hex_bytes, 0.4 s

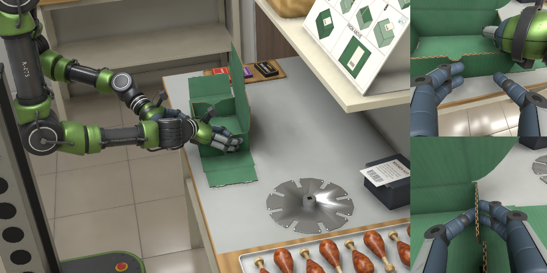R 22 953 1453, 88 47 11, 13 -1 -99, 0, tips 0 -8 143, 12 6 147, -12 6 144. L -128 940 1511, 84 53 -7, -8 0 -100, 45, tips 0 31 145, 12 -30 147, -12 -30 147. Base. Camera 996, -4 54 84, 100 7 0

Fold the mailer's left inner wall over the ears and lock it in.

8007FC7FF800800800FF68008008008008008008008008009B35B05627E575D79EA51800800800800800800800800800800800800
